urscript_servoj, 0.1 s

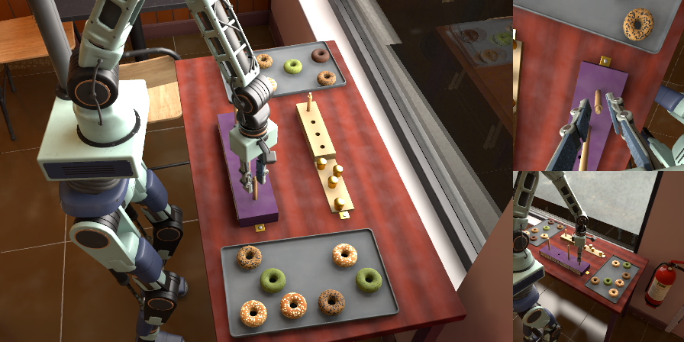R joints -6 25 -25 131 22 29 15, 372 -94 111, 0 1 -100, -78 -63 0, 30. Torso joints 436. Base. Camera 359 -908 1113, 2 64 -76, 100 -4 -1
servoj([-0.1131, 0.4297, -0.4296, 2.2855, 0.3836, 0.4978, 0.2680])
rq_move(200)
set_torso([0.436])
set_base([0.000, 0.000, 0.0000])

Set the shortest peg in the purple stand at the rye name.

servoj([-0.1381, 0.3951, -0.4568, 2.2840, 0.3522, 0.5317, 0.2959])
